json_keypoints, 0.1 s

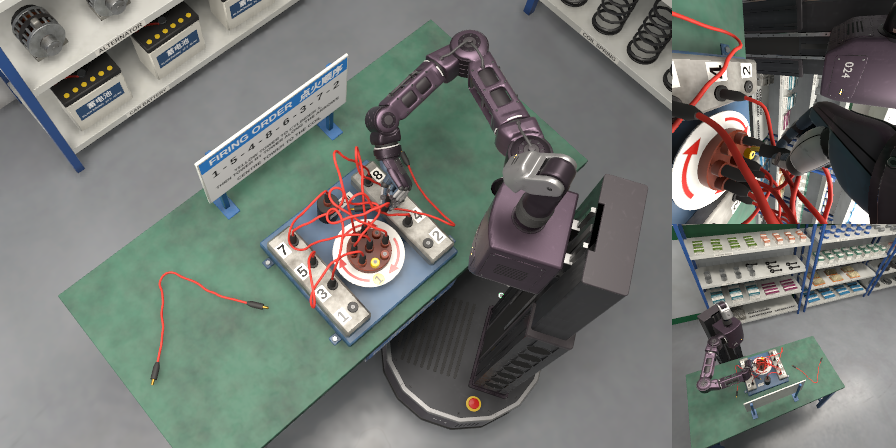R 337 -49 192, 18 71 -68, -97 23 -1, 1, tips 10 30 104, 13 49 105, 6 38 53, -8 36 47, -18 36 43. Base. Camera 252 637 1744, 11 -36 -93, -95 -32 1
{"arm": {"points": [316.0, -134.8, 273.9, 347.4, -51.8, 192.5, 326.9, -46.9, 192.2], "thumb": [10.2, 29.9, 104.2], "index": [13.2, 49.2, 105.1], "middle": [5.6, 38.0, 52.6], "ring": [-8.1, 35.7, 47.4], "little": [-17.9, 35.5, 42.9]}, "base": [0.0, 0.0, 0.000]}

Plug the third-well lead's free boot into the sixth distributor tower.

{"arm": {"points": [325.3, -107.6, 244.9, 352.6, -22.4, 164.3, 332.9, -18.6, 164.1], "thumb": [13.5, 51.8, 95.2], "index": [17.5, 28.9, 96.0], "middle": [5.6, 37.6, 52.8], "ring": [-8.1, 35.8, 47.2], "little": [-17.7, 35.6, 43.0]}}
